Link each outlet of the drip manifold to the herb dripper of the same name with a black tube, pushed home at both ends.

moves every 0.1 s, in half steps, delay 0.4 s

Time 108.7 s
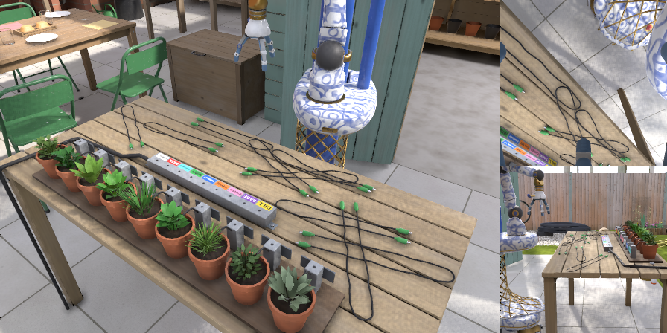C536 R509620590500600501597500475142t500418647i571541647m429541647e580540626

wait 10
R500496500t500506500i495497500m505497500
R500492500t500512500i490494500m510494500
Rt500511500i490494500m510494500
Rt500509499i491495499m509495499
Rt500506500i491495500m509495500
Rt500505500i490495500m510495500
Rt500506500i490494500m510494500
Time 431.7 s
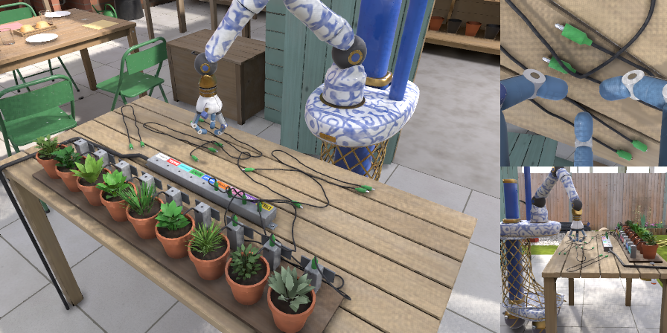C536 R466669542500600500414500551032t500476633i521512633m479512632e521546545

R483500490500416500500e487512529
R484500492500418500500e487514524
R486500490500418500500e489514523
R486502488500418500500
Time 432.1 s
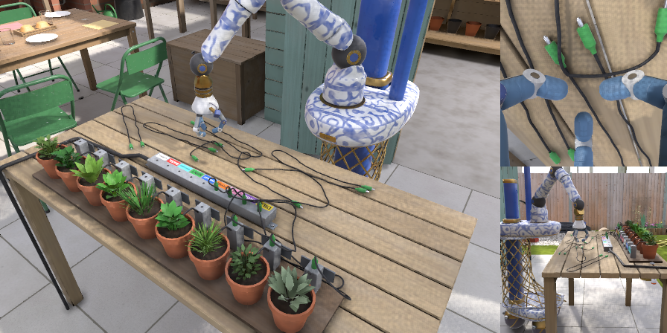C536 R463669540500600500400500490032t500476633i521512633m479512632e519547550

R485502489500416500500
R486502490498418501500
R486502490498418501500
R485502489501416502500
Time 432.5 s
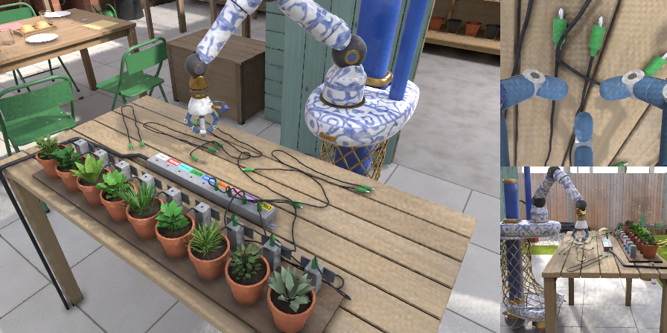C536 R459669538501600500426500433032t500476633i521512633m479512632e516550555

R485504489501416502500
R485506489500416500500
R486506490500418500500
R486506490498418501500
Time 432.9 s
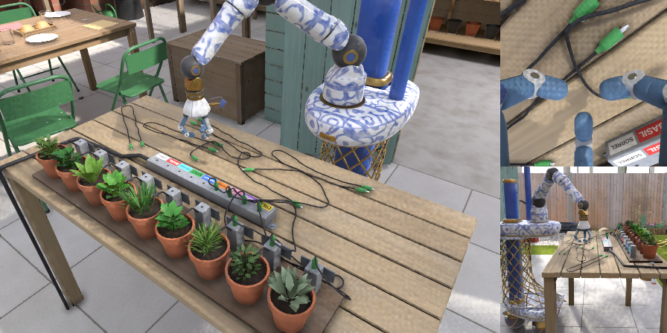C536 R456669536501600499480500402032t500476633i521512633m479512632e514554560

R486508490498418501500
R489510491500422500500
R490512493501444502500
R494514495501468502500
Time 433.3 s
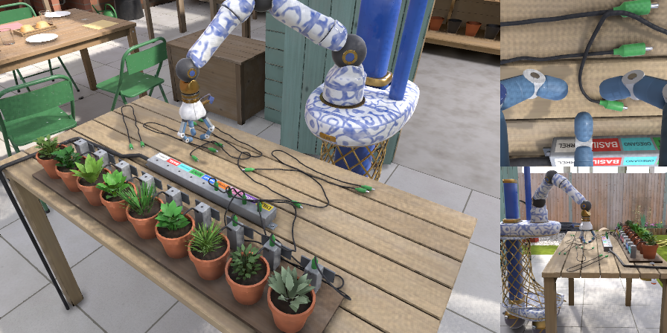C536 R452671534501600500543500410032t500476633i521512633m479512632e511559563

hold
hold
R500500500498500501500
hold
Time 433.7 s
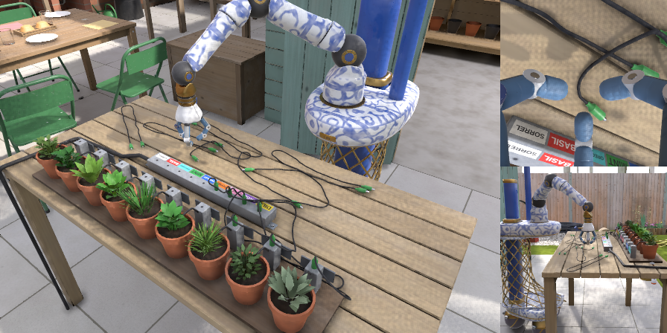C536 R450673532501600500584499445032t500476633i521512633m479512632e508565565

hold
R500500493e497506502
R500502486
R499506478
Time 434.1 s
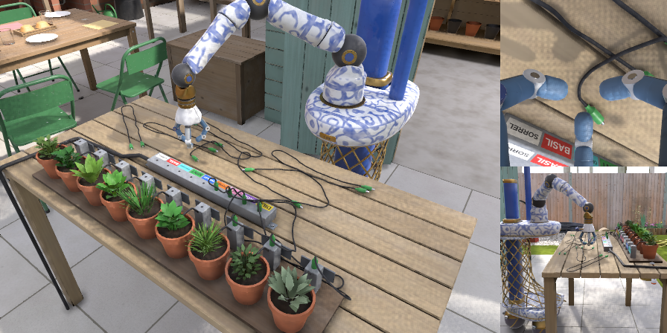C536 R449674531500600500587500450032t500476633i521512633m479512632e508566565

R499512471500498500500
R499518471
R500524476500498500500
R500530483
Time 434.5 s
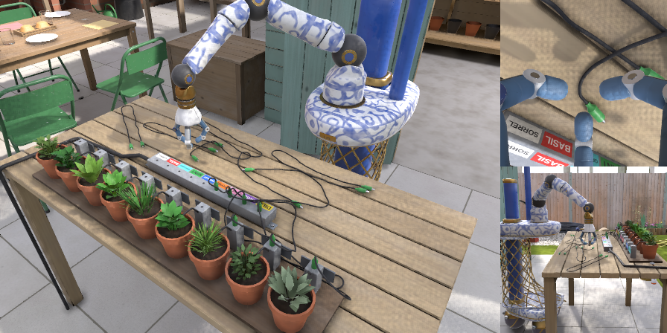C536 R449674530500600500587500450032t500476633i521512633m479512632e507566565

R499530488500498500500
R499522496
R500514497
hold
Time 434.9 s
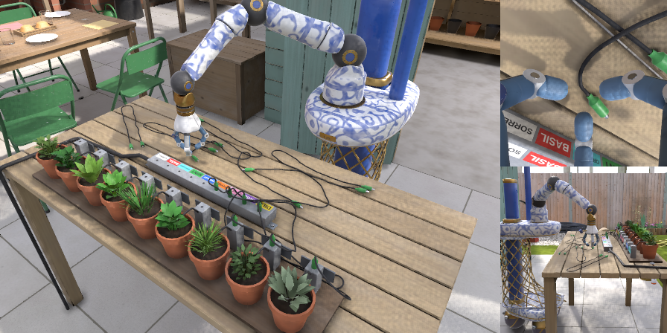C536 R449679524500600500587499451032t500476633i521512633m479512632e505571561

hold
Rt500504500i498499500m502499500
Rt500506500i496498500m504498500
hold
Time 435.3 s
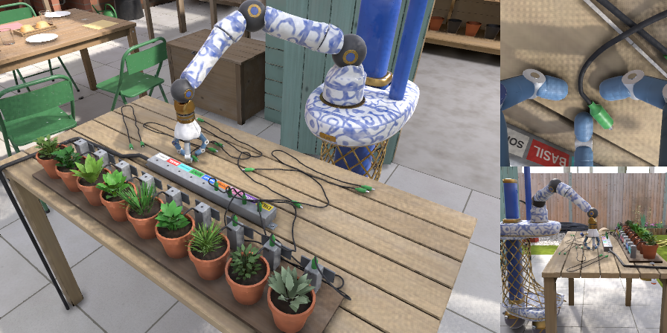C536 R449683523500600500588500452032t500476632i521512632m479512632e504573560

Rt500504500i496498500m504498500
Ri496498500m504498500
Rt500502501i496498501m504498501
Rt500503501i497498501m504498501
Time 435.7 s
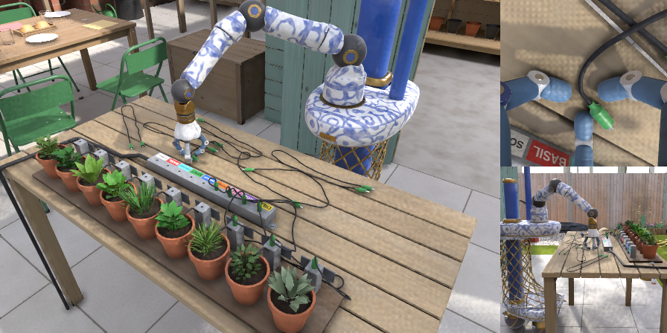C536 R449683522500600500588500452026t500480632i519511632m481511632e504573560

Rt500503500i496498500m504497500
R501504502t500504500i496497500m504497500
Rt500504500i496497500m504497500
Rt500504500i501500500m504498500
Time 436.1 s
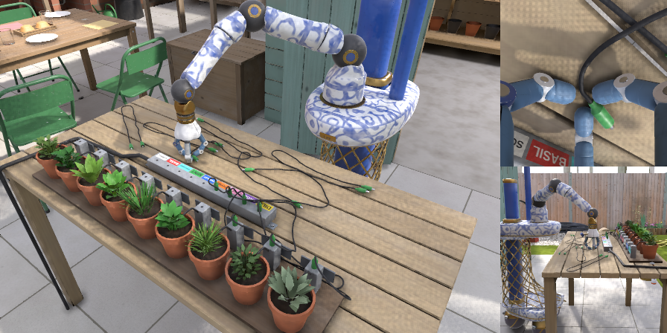C536 R449683522500600500588500452017t500484632i514509632m486509632e504573560

Rt500504500m504498500
Rt500504500m500501500
Rt500504500m499501500
Rt500504500
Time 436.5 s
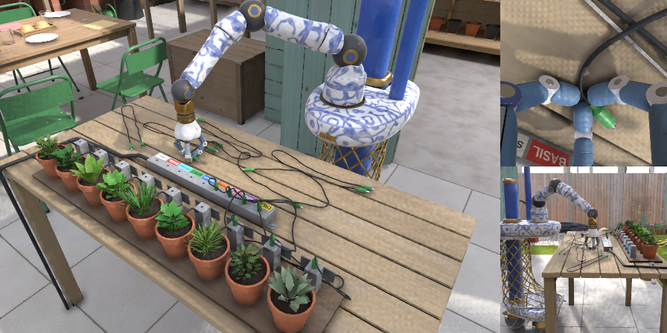C536 R449683522500600500588500452008t500488633i511507632m490505633e504573560

Rt500504501
Rt500504501
Rt500504501
Rt500505500
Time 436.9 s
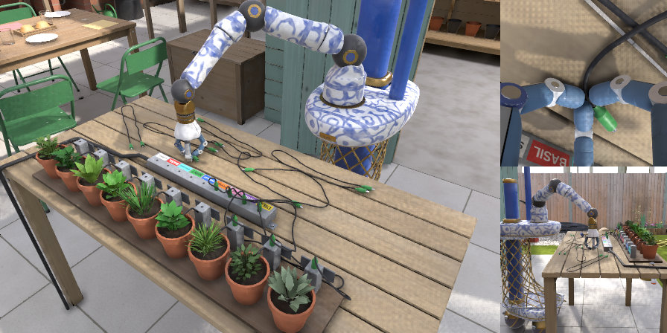C536 R449683523500600500588500452005t500493632i512507632m491505632e504573560

Rt500502499i497498499m503498499
Rt500503497i494496497m506495496
Rt500505496i492494495m508494495
R502502499t500505496
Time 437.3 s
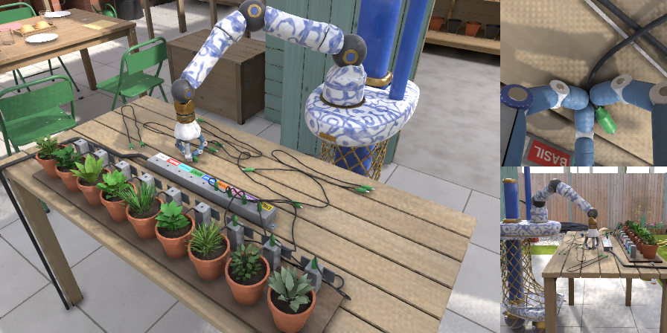C536 R449683523500600500588500452004t500497633i513508632m490507633e504573560

R500494500
R500486503m507495495
R498472504
R498462504
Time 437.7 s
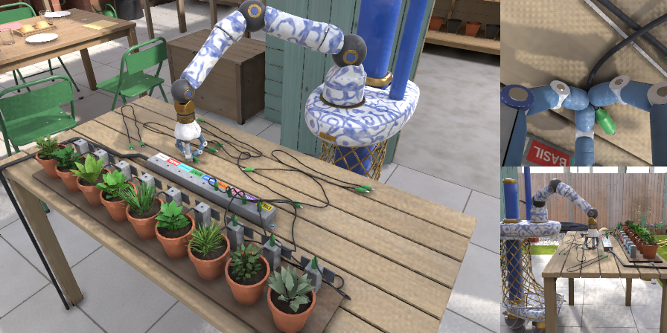C536 R449683523500600500588500452002t500497632i511507632m492506632e504573560

R496456505t500504497i496497497m505496496
R497458507t500502498i497498498m503497498
R498474504
R498490501
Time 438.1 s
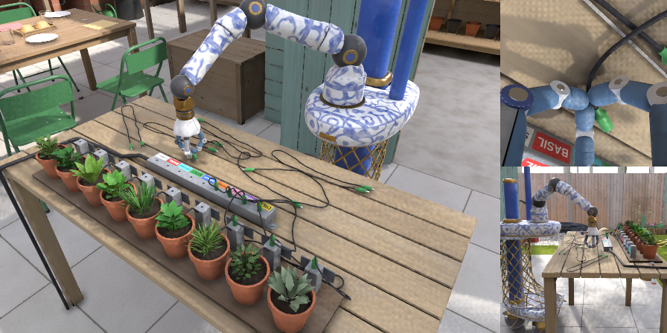C536 R448679523500600500588500452002t500497632i511507632m492506632e505571560

hold
R500500500
hold
R500496500
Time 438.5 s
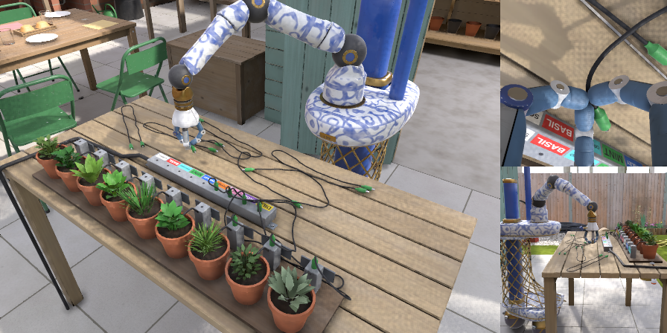C536 R448672524500600500588500452002t500496632i511507632m492506632e507567562

R500476500
R500454500
R502450496498494501500
R502452489495486506500
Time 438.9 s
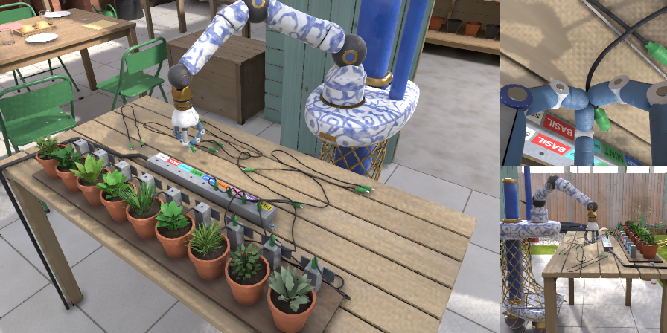C536 R448672524500600500588499452002t500496632i511507632m492506632e507567562

R503450473487464517500
R506446457483442527500t500503498
R505452449483434534500t500504498i496498497m504497497e530466542
R505462445484432539500i495497497m505496497
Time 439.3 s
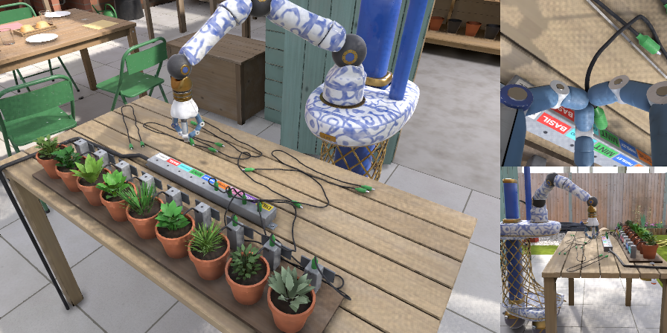C536 R448663523499600499589500455002t500496632i511507632m492506632e509563562

R505472442488432541500t500505497i495497496m506496496
R506478439490434544500i494496495m506495495
R506484439493436549500t500506496i493496495m507495494
R505490442497442551500
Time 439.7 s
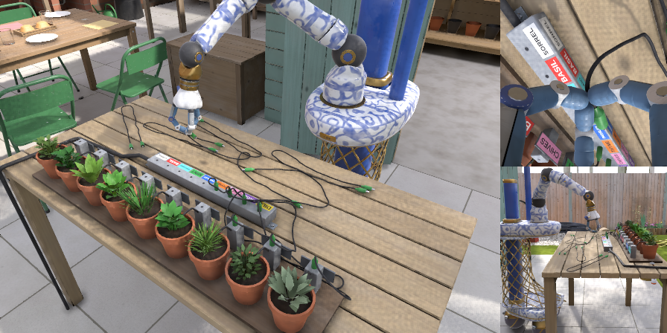C536 R448651512479596480598522501002t500496633i511507632m492506633e516553571

R505496452499456543500
R504502465499470530500
R505504472500476524500t500505497i494496496m506495496
R504500475502478523500t500503498i497497498m504497497
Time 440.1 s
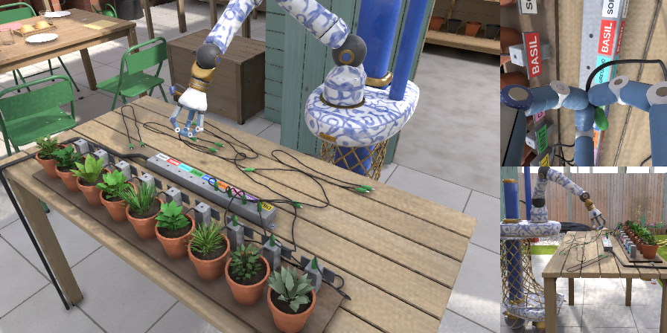C536 R448647500462585464577551538002t500497633i511507632m492506633e519550572

R503494466502474530500
R499504457504466546500i497498498m503497498e528506371
R499516451508462559500e526532351
R499526457510468555500i496497497m504497497e536560324
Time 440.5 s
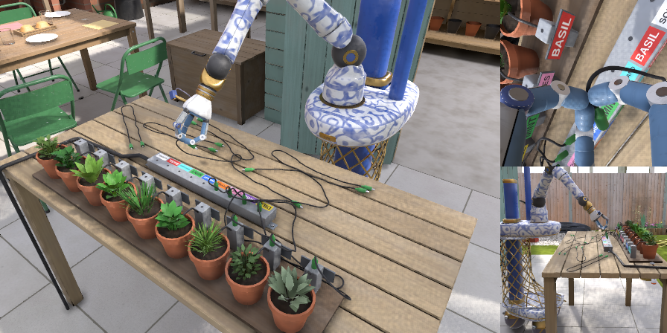C536 R449648491453576454552565555002t500497633i511507632m492506633e523542556

R499530464511476549500m505496497e550594312
R500528466507480544500t500505497i495496496m506496496e555616330
R501532474505486531500i494496495m506495495e537602387
R502536486502496513500t500506496i493496495m507495494e515568445
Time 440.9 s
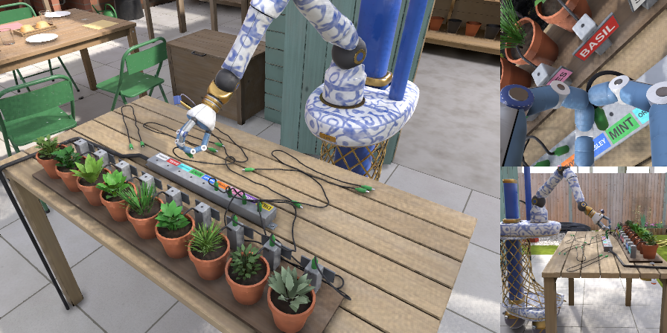C536 R449650482443560443512574566002t500496633i511507633m492506633e530542527

R499526496t500505496i494496496m506495495e502534479
Rt500503498i496497498m504496497
R501504502i497498498m503497497
hold
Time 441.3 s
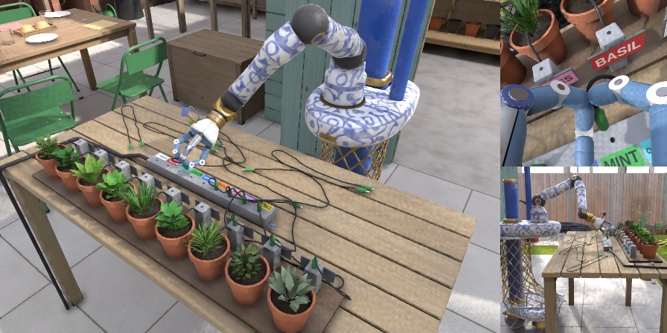C536 R449656475437547438483569570002t500497633i511507633m492506633e540566492

hold
hold
hold
hold
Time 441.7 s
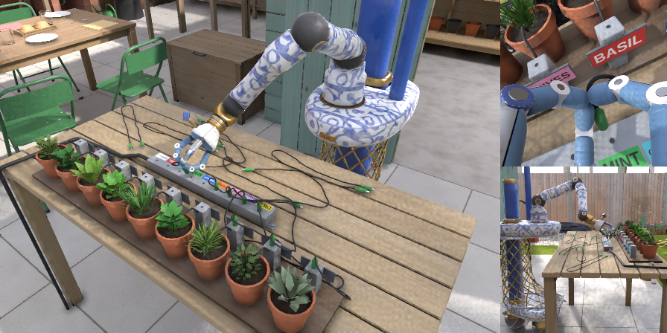C536 R449658475437547438483569570002t500496633i511507633m492506633e540567491

R501502502m504497498
R502504506e505514489
R503506508e507520485
R503508508i496497497e505520487
R503508508e505522487
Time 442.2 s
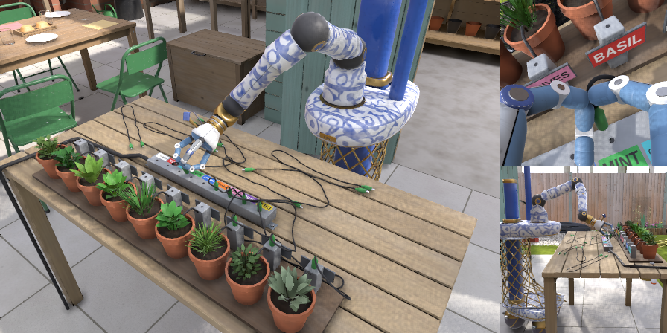C536 R449658475437547438483569570002t500496633i511507633m492506632e539567491

R505510506e506520488
R502510503e505520489
R501510502e506520488
R501510502e506522488
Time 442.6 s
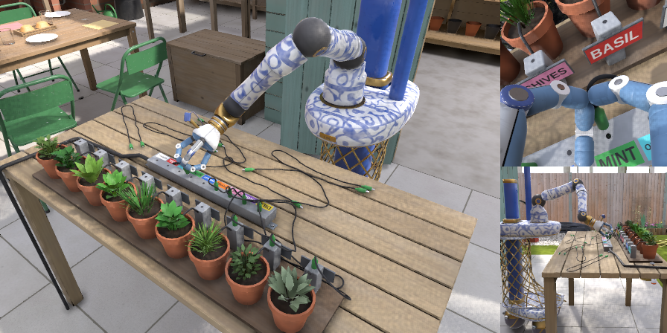C536 R450659476437547438483569570002t500496633i511507633m492506633e541570489

R500508500e506522488
R502508499e506522488
R500508497i497498498e508524487
R500510497e507522490
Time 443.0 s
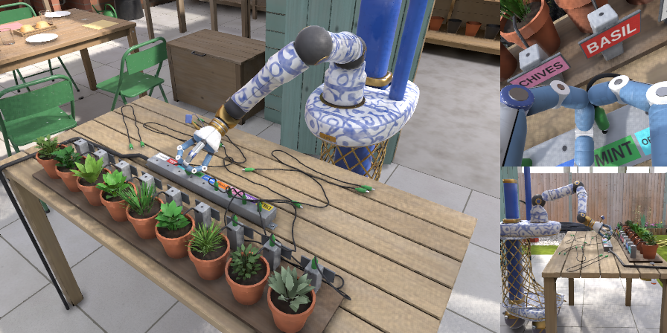C536 R450661477437547438484569570002t500496633i511507633m492506633e542575486

R500500500t500505497i495497497m504497497e498498501
hold
hold
hold
